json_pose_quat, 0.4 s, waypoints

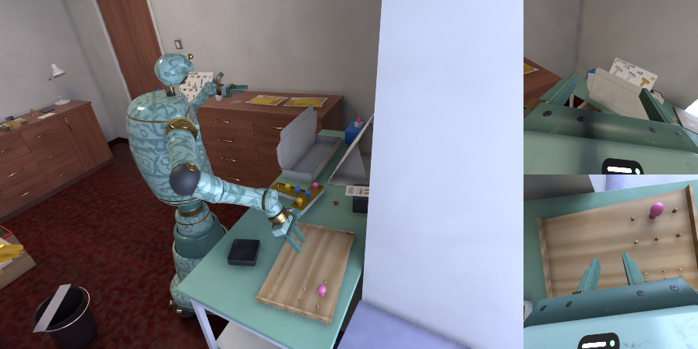R 358 -594 97, 40 -32 -86, -63 -78 0, 40. L 462 409 397, 89 -44 -7, -44 -90 7, 110. Base. Camera 81 -1339 882, 20 83 -52, 95 -30 -13
{"right": {"position": [0.358, -0.594, 0.097], "rotation": [0.087, 0.910, -0.321, 0.248], "gripper": 0.040}, "left": {"position": [0.462, 0.409, 0.397], "rotation": [0.179, 0.718, -0.139, 0.658], "gripper": 0.110}, "base": [0.000, 0.000, 0.000]}

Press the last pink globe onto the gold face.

{"right": {"position": [0.339, -0.731, 0.074], "rotation": [0.158, 0.840, -0.390, 0.343]}, "left": {"position": [0.462, 0.409, 0.396]}}
